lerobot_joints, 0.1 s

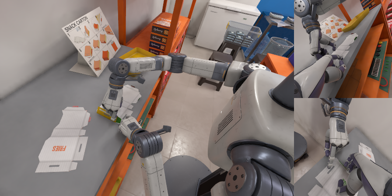R joints 76 10 -72 74 92 -79 -44, 538 66 28, 4 -14 -99, -25 96 -15, 27, tips 16 16 107, 17 74 107, 6 44 75, -10 40 66, -21 39 60. L joints 9 26 -22 137 26 -79 11, 445 101 -11, 22 -13 -97, -82 51 -25, 0, tips 33 -78 95, 30 -114 120, 6 -41 64, -10 -37 59, -22 -37 54. Torso joints 563. Base. Camera 281 397 579, 24 -65 -72, -88 -45 11
{"right_j1.pos": 75.6, "right_j2.pos": 10.2, "right_j3.pos": -72.4, "right_j4.pos": 74.4, "right_j5.pos": 91.8, "right_j6.pos": -79.5, "right_j7.pos": -44.4, "right_grip.pos": 28, "right_thumb_x.pos": 15.9, "right_thumb_y.pos": 16.3, "right_thumb_z.pos": 107.0, "right_index_x.pos": 16.9, "right_index_y.pos": 73.6, "right_index_z.pos": 106.6, "right_middle_x.pos": 6.2, "right_middle_y.pos": 43.7, "right_middle_z.pos": 74.5, "right_ring_x.pos": -9.6, "right_ring_y.pos": 40.3, "right_ring_z.pos": 65.9, "right_little_x.pos": -20.9, "right_little_y.pos": 39.2, "right_little_z.pos": 59.6, "left_j1.pos": 9.0, "left_j2.pos": 26.3, "left_j3.pos": -22.0, "left_j4.pos": 136.7, "left_j5.pos": 25.7, "left_j6.pos": -78.6, "left_j7.pos": 11.0, "left_grip.pos": 0, "left_thumb_x.pos": 32.9, "left_thumb_y.pos": -77.9, "left_thumb_z.pos": 94.8, "left_index_x.pos": 29.7, "left_index_y.pos": -113.8, "left_index_z.pos": 119.7, "left_middle_x.pos": 5.7, "left_middle_y.pos": -40.6, "left_middle_z.pos": 64.3, "left_ring_x.pos": -9.6, "left_ring_y.pos": -37.4, "left_ring_z.pos": 59.0, "left_little_x.pos": -22.2, "left_little_y.pos": -37.3, "left_little_z.pos": 54.5, "t1.pos": 562.7, "forward.pos": 0.0, "left.pos": 0.0, "turn_left.pos": 0.0}

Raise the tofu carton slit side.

{"right_j1.pos": 73.8, "right_j2.pos": 11.8, "right_j3.pos": -72.1, "right_j4.pos": 75.1, "right_j5.pos": 91.7, "right_j6.pos": -78.3, "right_j7.pos": -45.8, "right_grip.pos": 30, "right_thumb_x.pos": 15.5, "right_thumb_y.pos": 16.6, "right_thumb_z.pos": 106.7, "right_index_x.pos": 15.9, "right_index_y.pos": 76.6, "right_index_z.pos": 108.5, "right_middle_x.pos": 6.2, "right_middle_y.pos": 43.7, "right_middle_z.pos": 74.6, "right_ring_x.pos": -9.6, "right_ring_y.pos": 40.2, "right_ring_z.pos": 65.1, "right_little_x.pos": -21.5, "right_little_y.pos": 39.1, "right_little_z.pos": 58.8, "left_j1.pos": 9.4, "left_j2.pos": 26.3, "left_j3.pos": -22.5, "left_j4.pos": 136.1, "left_j5.pos": 25.7, "left_j6.pos": -79.9, "left_j7.pos": 11.1, "left_grip.pos": 0, "left_thumb_x.pos": 33.3, "left_thumb_y.pos": -78.2, "left_thumb_z.pos": 95.0, "left_index_x.pos": 26.7, "left_index_y.pos": -97.8, "left_index_z.pos": 124.7, "left_middle_x.pos": 5.7, "left_middle_y.pos": -40.6, "left_middle_z.pos": 64.2, "left_ring_x.pos": -9.6, "left_ring_y.pos": -37.5, "left_ring_z.pos": 58.9, "left_little_x.pos": -22.1, "left_little_y.pos": -37.5, "left_little_z.pos": 54.7, "t1.pos": 562.2, "forward.pos": 0.1, "left.pos": -0.1, "turn_left.pos": 0.0}
